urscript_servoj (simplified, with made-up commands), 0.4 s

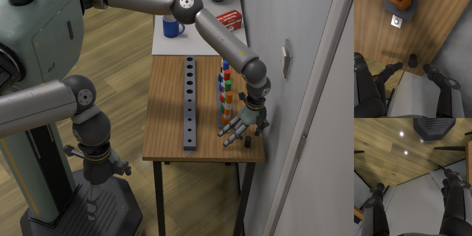R joints 139 57 -127 128 -79 23 64, 418 -301 304, 0 0 -100, 0 100 0, 126, tips 0 -75 145, 23 74 147, 0 74 147, -23 74 147. L joints 88 13 -125 45 -62 23 -14, 679 217 59, -1 0 -100, 80 61 -1, 44, tips 0 32 145, 23 -101 130, 0 -30 146, -23 -99 132. Torso joints 736. Base. Camera 781 -765 1156, -25 64 -73, 94 35 -1
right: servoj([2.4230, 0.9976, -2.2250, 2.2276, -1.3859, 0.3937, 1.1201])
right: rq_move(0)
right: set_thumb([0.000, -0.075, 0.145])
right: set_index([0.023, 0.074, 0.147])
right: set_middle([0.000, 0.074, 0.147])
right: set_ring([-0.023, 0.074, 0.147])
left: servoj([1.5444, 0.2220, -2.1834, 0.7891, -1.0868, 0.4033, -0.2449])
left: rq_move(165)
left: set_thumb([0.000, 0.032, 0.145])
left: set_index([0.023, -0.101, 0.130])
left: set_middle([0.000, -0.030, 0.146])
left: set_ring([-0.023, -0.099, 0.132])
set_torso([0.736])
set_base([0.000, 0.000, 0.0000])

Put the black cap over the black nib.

left: servoj([1.5039, 0.2031, -2.1935, 0.7444, -1.0611, 0.4046, -0.2519])
left: rq_move(220)
left: set_thumb([0.000, 0.020, 0.145])
left: set_index([0.023, -0.103, 0.129])
left: set_middle([0.000, -0.018, 0.146])
left: set_ring([-0.023, -0.103, 0.129])
set_base([0.000, 0.000, -0.0002])
